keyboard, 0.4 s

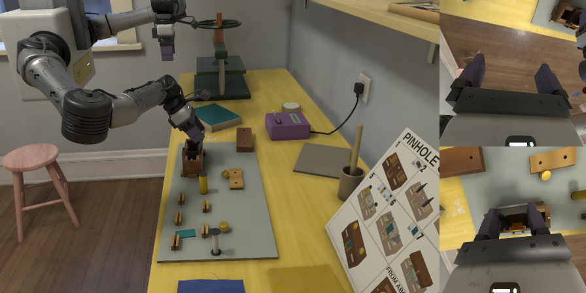R -83 485 1045, 55 84 1, 2 0 -100, 52. L -189 286 1283, 0 100 0, 6 0 -100, 94. Base. Camera 607, -1 46 89, 100 3 0

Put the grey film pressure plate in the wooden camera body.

R> d1 f2 w1 e1 x10
